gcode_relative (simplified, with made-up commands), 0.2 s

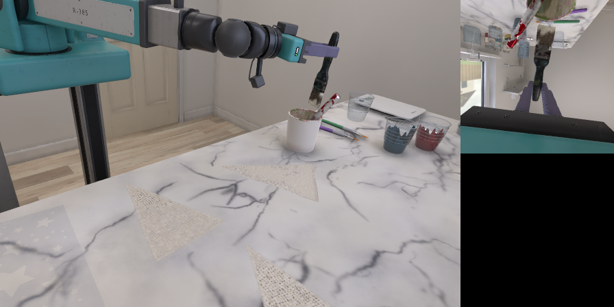R 643 493 261, 24 96 -11, -97 24 4, 23. Camera 1081 -229 394, -64 61 -47, 66 75 7

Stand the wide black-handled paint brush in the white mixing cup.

G91 G1 X-4.9 Y-2.1 Z-2.6 A0.9 B-1.6 C1.6 S0.3
